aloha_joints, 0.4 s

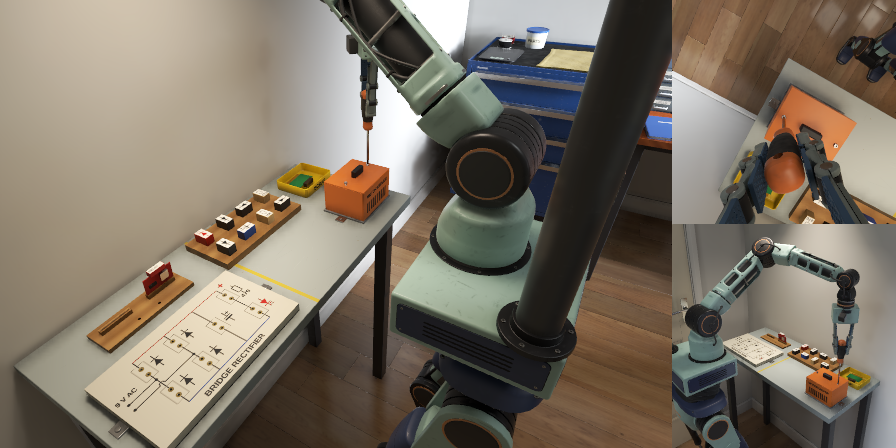R joints 0 49 -70 88 48 75 60, 423 -364 261, 2 -1 -100, -70 71 -2, 31. Torso joints 423. Base. Camera -75 551 655, 45 -67 -59, -85 -53 -4
[0.006, 0.862, -1.223, 1.544, 0.840, 1.317, 1.040, 0.23, 0.423, 0.000, 0.000, 0.000]

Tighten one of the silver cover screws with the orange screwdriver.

[-0.011, 0.892, -1.279, 1.535, 0.874, 1.360, 1.288, 0.16, 0.423, 0.000, 0.000, 0.000]
